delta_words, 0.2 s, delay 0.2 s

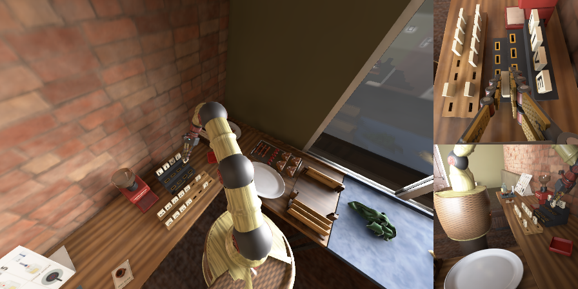R -224 846 598, -37 79 -48, -78 1 62, 13. Base. Camera 1045, 0 76 65, 100 0 0

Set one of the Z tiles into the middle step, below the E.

R left 24 down 2 away 9 tipaway 0 close 13 B500500500
